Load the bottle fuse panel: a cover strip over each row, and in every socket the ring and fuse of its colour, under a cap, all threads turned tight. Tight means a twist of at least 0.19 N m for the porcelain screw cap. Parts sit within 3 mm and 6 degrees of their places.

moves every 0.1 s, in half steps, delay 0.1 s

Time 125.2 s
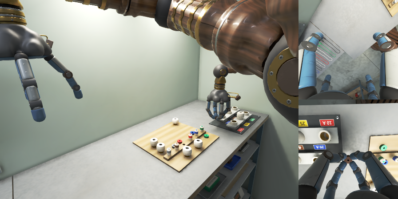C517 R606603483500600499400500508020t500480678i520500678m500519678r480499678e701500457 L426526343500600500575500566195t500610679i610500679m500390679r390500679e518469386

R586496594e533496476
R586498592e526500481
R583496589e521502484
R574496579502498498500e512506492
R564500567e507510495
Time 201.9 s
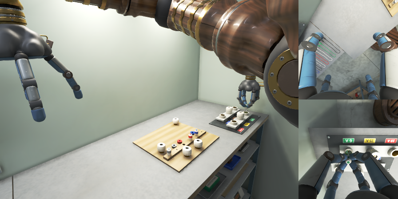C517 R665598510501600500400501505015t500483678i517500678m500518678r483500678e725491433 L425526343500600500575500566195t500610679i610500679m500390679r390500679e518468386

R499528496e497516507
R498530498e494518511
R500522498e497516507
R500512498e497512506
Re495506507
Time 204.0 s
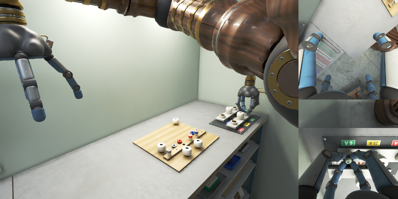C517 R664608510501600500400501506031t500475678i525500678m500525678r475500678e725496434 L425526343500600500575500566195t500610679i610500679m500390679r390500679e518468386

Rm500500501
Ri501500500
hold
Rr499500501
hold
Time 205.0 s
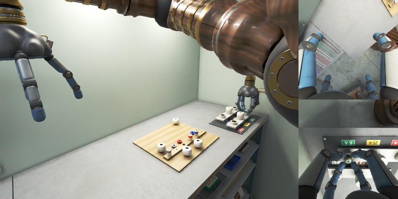C517 R664606510501600500400501506033t500474679i527500679m500527679r473500679e725495434 L425526343500600500575500566195t500610679i610500679m500390679r390500679e518468386

R465456491500492500500t500489500i511500500m500511500r490500500
R441464489500486500500e475480526
R419480486500482500500e464488538
R399490485500480500500e456500547
R385496482500478500500e444506557
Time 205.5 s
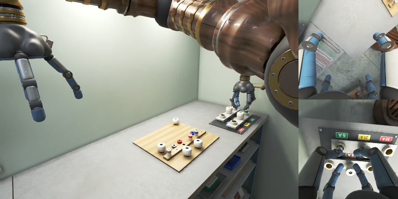C517 R649599508501600500400501494055t500462679i537500679m500537679r463500679e718491441 L425526343500600500575500566195t500610679i610500679m500390679r390500679e518468386

R377498481500478500500e435506561
R376498480500478502500e429510562
R377498481500476502500e423512561
R377498481500476500500
R377498481500478500500
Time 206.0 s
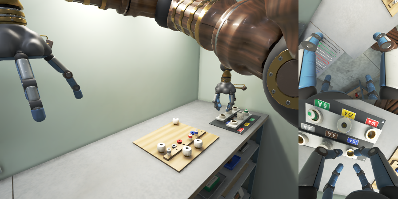C517 R615599503501600500404501472056t500462679i538500679m500538679r463500679e698493458 L425526343500600500575500566195t500610679i610500679m500390679r390500679e518468386

R377498481500478502500e406516553
R377498481502478502500e403512549
R377496481502478502500e400514544
R377496481500478500500e397516539
R376498480500476500500e394522535
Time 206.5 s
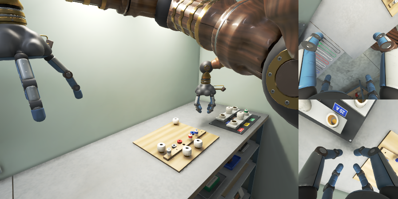C517 R581599499501600499412500452056t500462679i538500679m500538679r463500679e672496470 L425526343500600500575500566195t500610679i610500679m500390679r390500679e519468386

R377498481502476502500e393522528
R386498480502478502500e396514521
R397498482502478500500
R411500485502478500500
R429506486500480502500
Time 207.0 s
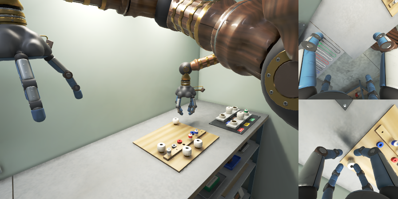C517 R549599495501600500425501434056t500462679i538500679m500538679r463500679e645500476 L425526343500600500575500566195t500610679i610500679m500390679r390500679e519468386

R447510490500484502500
R465512493502488502500e461512501
R479512494502492500500
R491506496
hold
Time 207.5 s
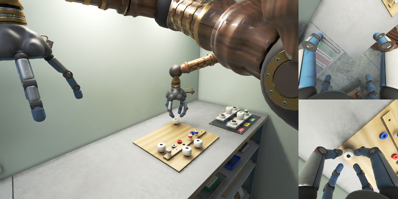C517 R538602494501600500434500425056t500462679i538500679m500538679r463500679e636503476 L425526343500600500575500566195t500610679i610500679m500390679r390500679e519468386

hold
R499504496
R497512495
R499524496
R498532498
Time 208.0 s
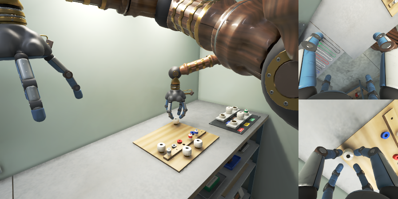C517 R538605493501600500433500425056t500462679i538500679m500538679r463500679e636505476 L425526343500600500575500566195t500610679i610500679m500390679r390500679e519468386

R500532498
R501526496
R501516496
R501508496e494504499
hold
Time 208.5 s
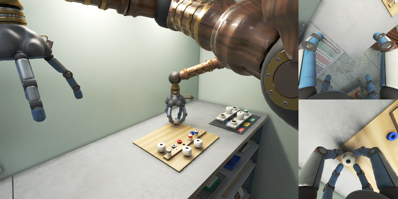C517 R538612493501600500433500425056t500462679i538500679m500538679r463500679e635509476 L425526343500600500575500566195t500610679i610500679m500390679r390500679e519468386

R498498498
hold
Rt500506500i495500500m500494500r507500500
Rt500512500i489500500m500488500r511500500
Rt500503499i496500499m500496498r504500498
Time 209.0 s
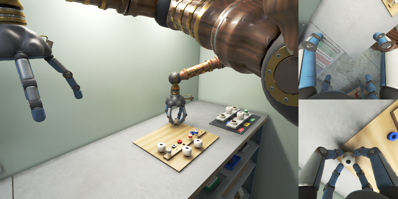C517 R537612494501600500433500425045t500468679i534500679m500533679r468500680e635509476 L425526343500600500575500566195t500610679i610500679m500390679r390500679e519468386

Rt500507497i490500496m500489495r511500495
Rt500509495i486500493m500486493r514500493
Rt500511495i484500493m500484493r516500493
Rt500511495i484500493r516500493
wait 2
R503488496
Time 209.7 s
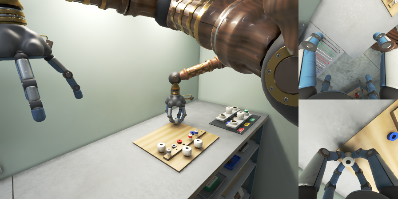C517 R537612494501600500433500425036t500472678i529500677m500528677r473500677e635509476 L425526343500600500575500566195t500610679i610500679m500390679r390500679e519468386

R509478498500498500500
R524462501500492500500
R544448504500488500500
R572440508500482500500e568462497
R592444509500476500500e581462493
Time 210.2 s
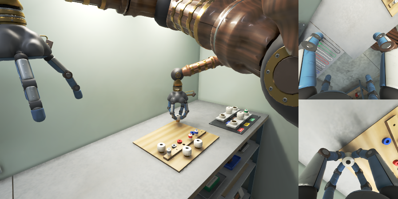C517 R545603494501600500439500421036t500472678i529500677m500528677r473500677e646502476 L425526343500600500575500566195t500610679i610500679m500390679r390500679e519468386

R610454513498474500500e598468486
R619466515498474500500e601474481
R625484516498472500500e603486475
R625494516500472500500e599494470
R626498514500472498500e596496466
